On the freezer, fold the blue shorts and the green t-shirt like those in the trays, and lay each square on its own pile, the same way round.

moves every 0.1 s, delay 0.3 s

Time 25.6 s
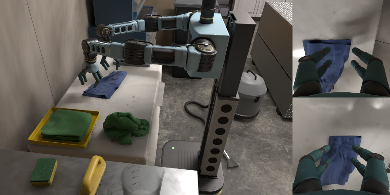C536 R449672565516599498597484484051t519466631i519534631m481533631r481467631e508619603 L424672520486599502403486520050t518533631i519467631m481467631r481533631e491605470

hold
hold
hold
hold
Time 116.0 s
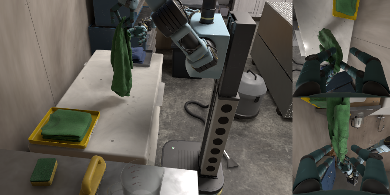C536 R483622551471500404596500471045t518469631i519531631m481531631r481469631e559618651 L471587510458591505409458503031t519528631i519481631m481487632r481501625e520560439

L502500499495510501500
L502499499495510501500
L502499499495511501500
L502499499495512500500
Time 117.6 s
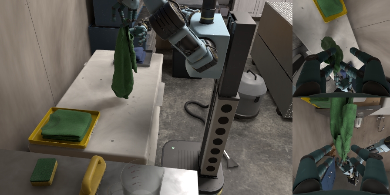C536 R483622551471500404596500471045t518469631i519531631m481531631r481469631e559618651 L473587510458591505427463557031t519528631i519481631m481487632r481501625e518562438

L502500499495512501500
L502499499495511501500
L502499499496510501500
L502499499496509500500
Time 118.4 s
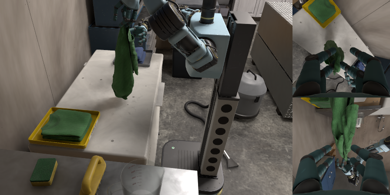C536 R483622551471500404596500471045t518469631i519531631m481531631r481469631e559618651 L473587510458591505444470577031t519528631i519481631m481487632r481501625e518563438

hold
hold
hold
hold
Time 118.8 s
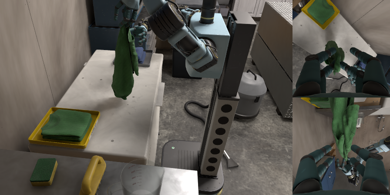C536 R483622551471500404596500471045t518469631i519531631m481531631r481469631e559618651 L474587510458591505448472581031t519528631i519481631m481487632r481501625e517563438

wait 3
R500495496t500505500i500495500m500495500r500505500
R498491493501500500500
R496486489502499499500i500495500m500495500
R494483487503499499500t500504500i500496500m500495500r500504500
R494481485503499499500t500507499i500490498m500490498r500510498
R493480483503499499500t500502500i500498500m500498500r500503500
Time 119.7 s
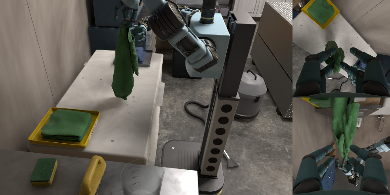C536 R483620550472500404596500472038t518473631i519527631m481528631r481473631e559617651 L474587510458591505448472581031t519528631i519481631m481487632r481501625e517563438

R493480482503499499500t500507498i500488497m500488497r500512497
R493480480504500499500t500499501i500503501m500502501r500498501
R493482479504500499500i500503501r500497501
R492483477504500499500
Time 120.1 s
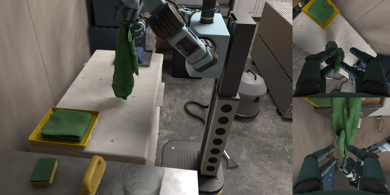C536 R480614545473504404596500473026t518478630i519521630m481521630r481479630e551615649 L474587510458591505448472581031t519528631i519481631m481487632r481501625e517563438

R492485476504499499500e474482490
R493488475504499499500t500499500m500502500e476482489
R493491475e477483488
R493494475502500500500
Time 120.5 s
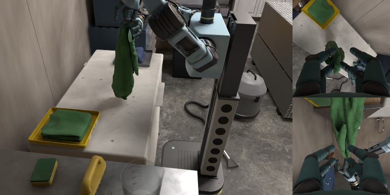C536 R477608538474509404597500474029t518477631i519523631m481522631r481477631e543610646 L474587510458591505448472581031t519528631i519481631m481487632r481501625e517563438

R493495475
R494497474
R494497475
R495498475
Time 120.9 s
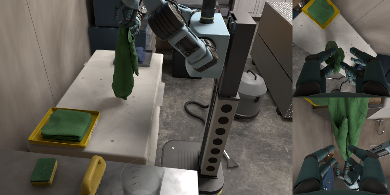C536 R475606529475512404597500475030t518477631i519523631m481524631r481477631e536605642 L474587510458591505448472581031t519528631i519481631m481487632r481501625e517563438

R495498476
R496499478
R497499480500500500500
R498499483
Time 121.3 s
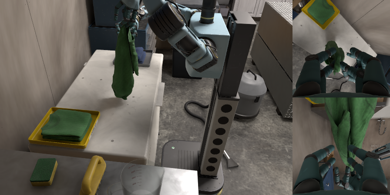C536 R473605522475512404597500475030t518477631i519523631m481524631r481477631e531603638 L473587510458591505448472581031t519528631i519481631m481487632r481501625e517563438

R499499489
R500499494
hold
hold
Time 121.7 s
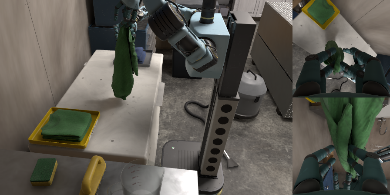C536 R471605516475512404597500475030t518477631i519523631m481524631r481477631e526601634 L473587509458591505448472581031t519528631i519481631m481487632r481501625e517563438

hold
hold
hold
hold
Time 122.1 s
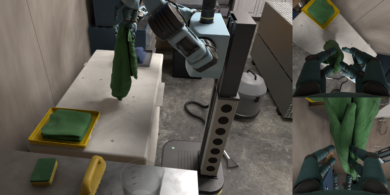C536 R471605515475512404597500475030t518477631i519523631m481524631r481477631e525601633 L474587510458591505448472581031t519528631i519481631m481487632r481501625e517563438

hold
Rt500505500i500495500m500495500r500505500
hold
Rt500505500i500495500r500505500
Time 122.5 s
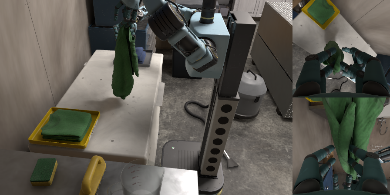C536 R471605515475512404597500475030t518477631i519523631m481524631r481477631e525601633 L473587509458591505448472581031t519528631i519481631m481487632r481501625e517563438

Rt500506500i500495500m500495500r500505500
Rt500505500i500495500m500495500r500505500
Rt500506500i500495500r500505500
Rt500506500i500495500m500495500r500505500
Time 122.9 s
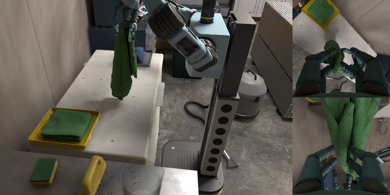C536 R471605515475512404597500475020t518482631i519518631m481519631r481482631e525601633 L473587509458591505448472581031t519528631i519481631m481487632r481501625e517563438

Rt500506500i500495500m500495500r500505500
Rt500506500i500495500m500495500r500505500
Rt500506500i500495500m500495500r500505500
Rt500506500i500494500m500495500r500505500
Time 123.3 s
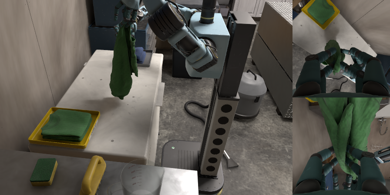C536 R471605515475512404597500475008t518489631i519513631m481515631r481487631e525601633 L473587509458591505448472581031t519528631i519481631m481487632r481501625e517563438

Rt500506499i500494499m500495500r500505500
Rt500507499i500492499m500494500r500505500
Rt500503498i500496498m500493499r500506499
Rm500492499r500507499
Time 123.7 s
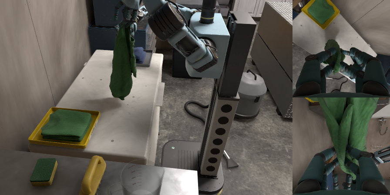C536 R471605515475512404597500475002t518493632i519511633m481511632r481491631e525601633 L473587509458591505448472581031t519528631i519481631m481487632r481501625e517563438

Rt500504498i500494498m500495498
Rt500514494i500481491m500482491r500517491
Rt500524487i500466480m500467479r500531479
Rt500532479i500456466m500457465r500541465
